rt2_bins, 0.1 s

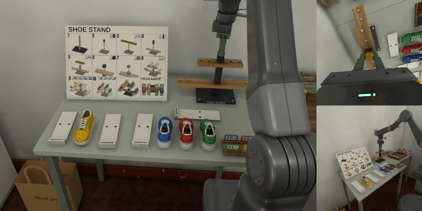R 681 40 212, 0 0 -100, -97 23 0, 29. Base. Camera -324 223 687, 80 5 -60, 6 -100 0

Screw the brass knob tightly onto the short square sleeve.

0 128 128 128 128 128 129 165 128 128 128
